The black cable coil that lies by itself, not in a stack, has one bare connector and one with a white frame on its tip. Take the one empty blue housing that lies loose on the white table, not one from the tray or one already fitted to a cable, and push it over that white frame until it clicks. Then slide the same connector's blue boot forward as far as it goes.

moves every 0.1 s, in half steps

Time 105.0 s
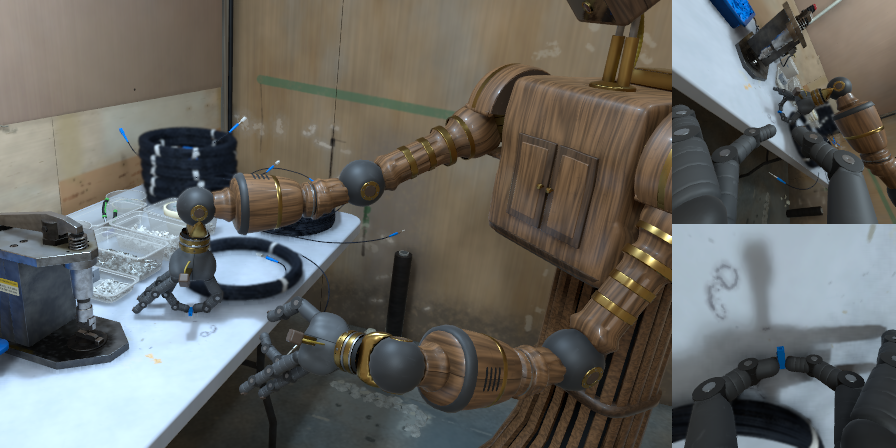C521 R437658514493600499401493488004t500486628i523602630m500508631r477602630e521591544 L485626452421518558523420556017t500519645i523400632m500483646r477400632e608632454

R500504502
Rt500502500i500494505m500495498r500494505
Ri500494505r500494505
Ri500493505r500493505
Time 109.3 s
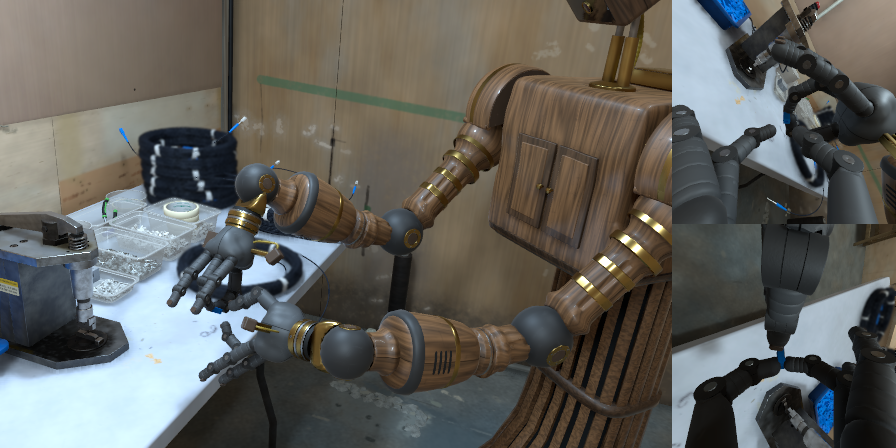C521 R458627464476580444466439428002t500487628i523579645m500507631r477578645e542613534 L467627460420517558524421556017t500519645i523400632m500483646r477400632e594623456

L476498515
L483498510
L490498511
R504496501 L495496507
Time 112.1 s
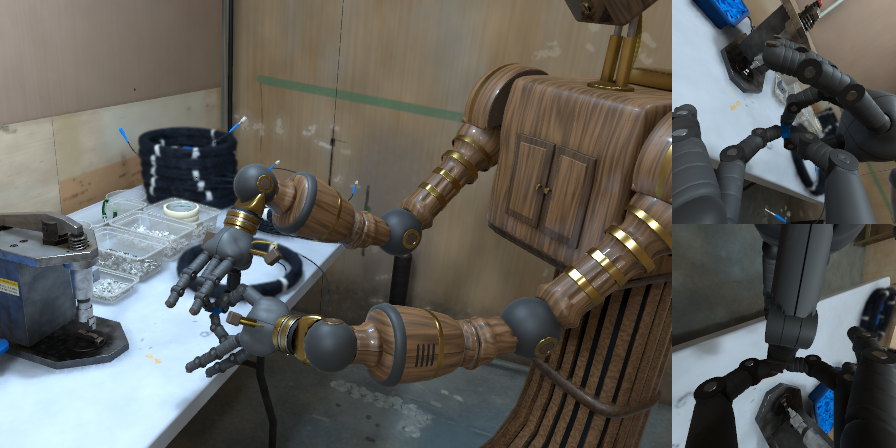C521 R458628463477580444467440428002t500487628i523578645m500507631r477578645e542613534 L462627463420517558524421556005t500514644i523405635m500491646r477405635e590620457

Li500507505r500507505
R504496503
R499500504 L499498504
L498500502t500492497i500503502m500513494r500503502
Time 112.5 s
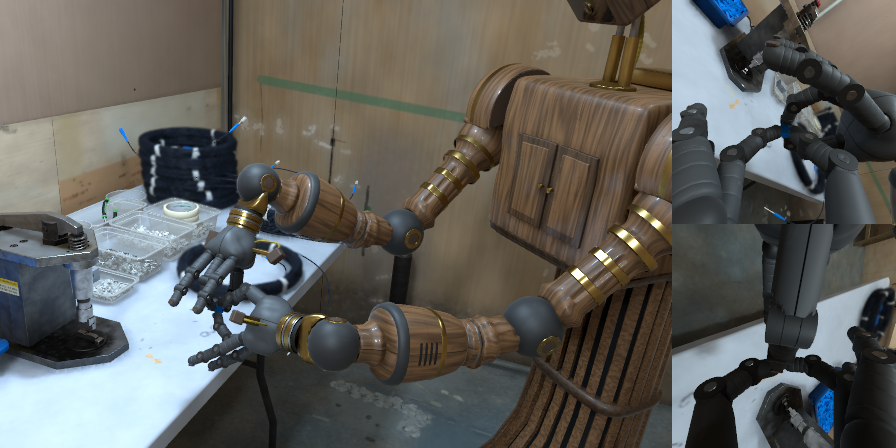C521 R459627464476579444467439428002t500487628i523578645m500507631r477578645e542613534 L463627463420517558524421556005t500514644i523411640m500491646r477411640e591620457

R496500499 Lt500488495i500503502m500519490r500503502
L498498500t500487494m500521489
hold
L504498503
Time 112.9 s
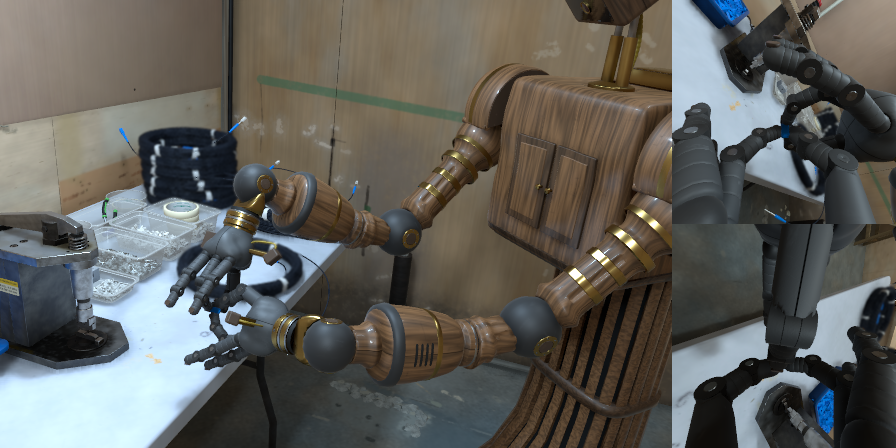C521 R457628464476580444466440428002t500487628i523578645m500507631r477578645e542613534 L462627464421517559524421556003t500513644i523414642m500492646r477414642e590619457

R506498503
R505498497
R501500492 L501500494
R499502494 L501502496
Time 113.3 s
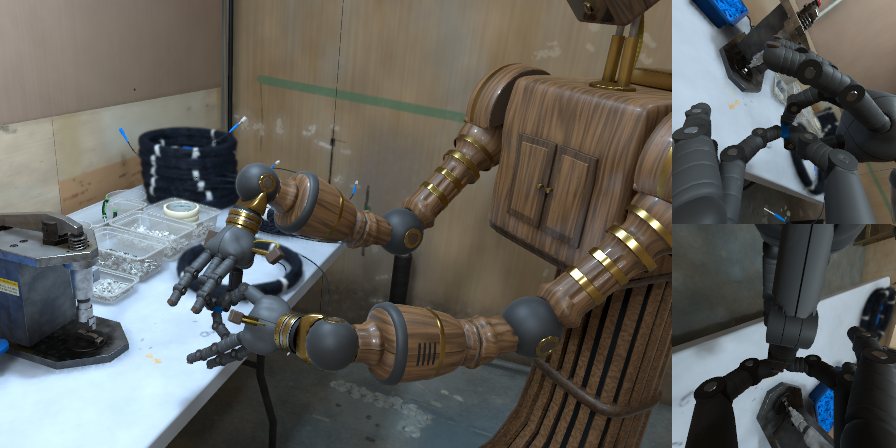C521 R458627464476580444466440428002t500487628i523578645m500507631r477578645e542613534 L463627463421517558524421556003t500513644i523414642m500492646r477414642e590620457

hold
L502496500
R502496500 L502496502
R499500504t500504498m500494498 L499500504
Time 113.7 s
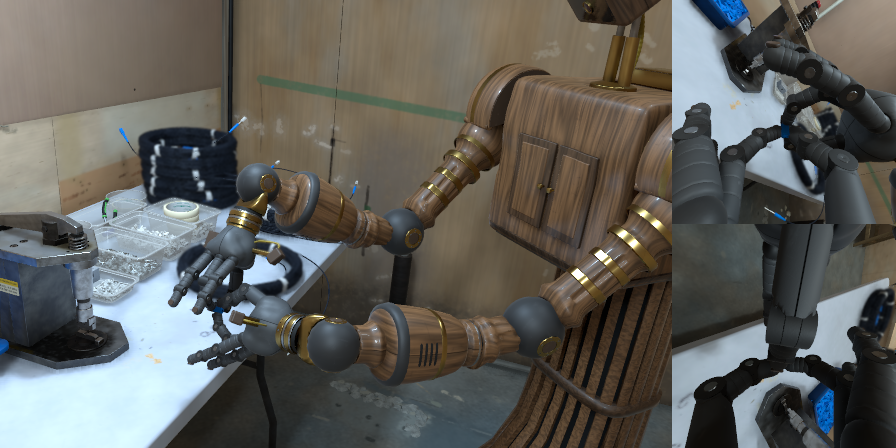C521 R459627463476580444467439428002t500487628i523578645m500507631r477578645e542613534 L463627463420517558524421556003t500513644i523414642m500492646r477414642e590620457

Rt500501500m500499500
R498500502t500499500m500501500 L497500504
Rt500497500m500502500
Rt500496499m500503499
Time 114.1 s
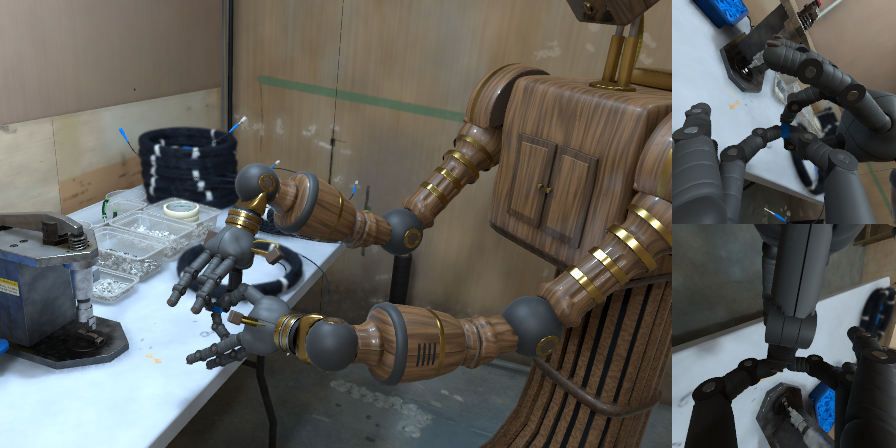C521 R458627464476580444466439428006t500485628i523578645m500509631r477578645e542613534 L463627463421517558524421556003t500513644i523414642m500492646r477414642e590620457

Rt500493500i500505498m500508499r500505498
Rt500484500i500513493m500516499r500514492
Rt500481503i500514492m500522502r500517489 L502498500
R502498500t500481510i500513491m500526513r500516489
